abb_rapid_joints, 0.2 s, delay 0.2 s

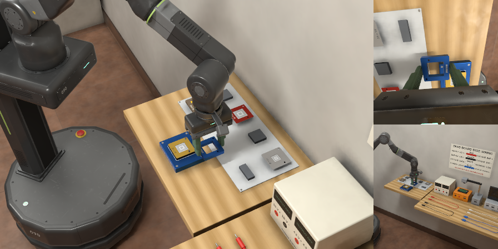R joints 7 60 59 0 60 32, 689 -143 69, 0 0 -100, -64 -77 0, 57. Torso joints 477. Camera 1037 -925 1054, -32 61 -72, 91 41 -5
MoveAbsJ [7.0,60.4,58.8,0.0,60.4,32.5], vmax, fine, tool0;
g_MoveTo 57.1;
Set_torso [477.5];

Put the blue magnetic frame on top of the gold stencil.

MoveAbsJ [7.9,53.9,74.5,0.0,51.6,31.6], vmax, fine, tool0;
g_MoveTo 48.5;
